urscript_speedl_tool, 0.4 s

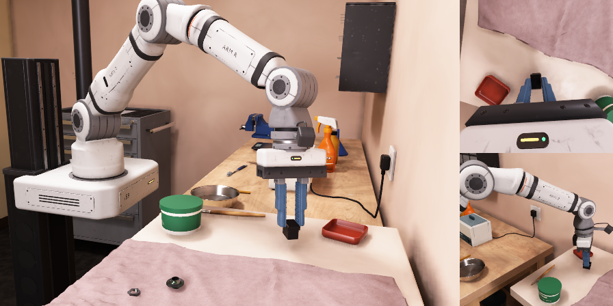R 112 262 662, 3 99 -16, -98 0 -19, 21. Camera 311, 1 22 98, 100 -3 0

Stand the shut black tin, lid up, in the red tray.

speedl(in_tool([-0.044, -0.183, -0.024, 0.00, 0.00, 0.00]), a=5)
rq_move(226)
